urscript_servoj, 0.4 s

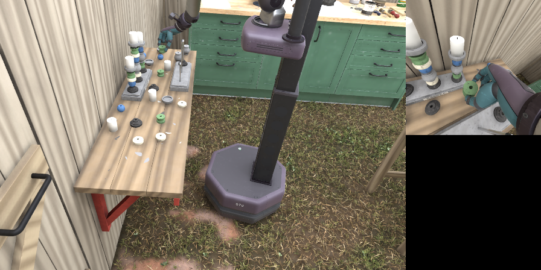R joints -24 66 -40 110 -33 -42 92, 580 -36 982, 20 36 -91, 87 -49 0, 21, tips 15 21 124, 16 70 125, 6 44 65, -9 41 57, -21 40 53. Torso joints 891. Base. Camera 32 1362 1625, 16 -75 -64, -97 -25 6
servoj([-0.4120, 1.1595, -0.6932, 1.9168, -0.5800, -0.7406, 1.6097])
rq_move(199)
set_thumb([0.015, 0.021, 0.124])
set_index([0.016, 0.070, 0.125])
set_middle([0.006, 0.044, 0.065])
set_ring([-0.009, 0.041, 0.057])
set_little([-0.021, 0.040, 0.053])
set_torso([0.891])
set_base([0.000, 0.000, 0.0000])

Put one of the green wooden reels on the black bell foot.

servoj([-0.2969, 1.0464, -0.7888, 2.0682, -0.6643, -0.7948, 1.6363])
rq_move(239)
set_thumb([0.016, 0.035, 0.121])
set_index([0.017, 0.056, 0.122])
set_middle([0.006, 0.045, 0.063])
set_ring([-0.010, 0.042, 0.057])
set_little([-0.021, 0.041, 0.051])
set_base([0.000, 0.000, 0.0001])
